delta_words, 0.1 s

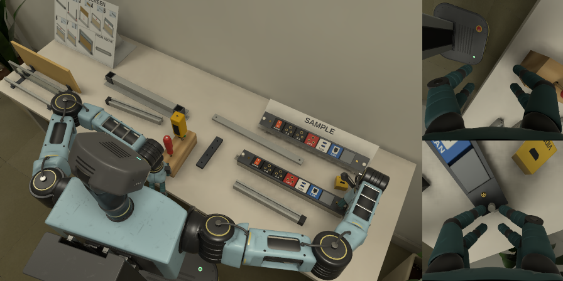R 452 1118 428, 0 100 0, 88 0 47, 20, tips 19 -19 131, 19 18 131, -19 18 130, -19 -18 131. L -216 1093 522, 0 100 0, 3 0 100, 66, tips 19 41 131, 19 -41 131, -19 -41 131, -19 41 131. Base. Camera 1902, -3 84 54, 100 3 0

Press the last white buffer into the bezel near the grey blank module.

R up 10 open 1t500500500i500500500m500501501r500500500 L right 0 tipaway 0 close 1i500500500m500500500 B500500500
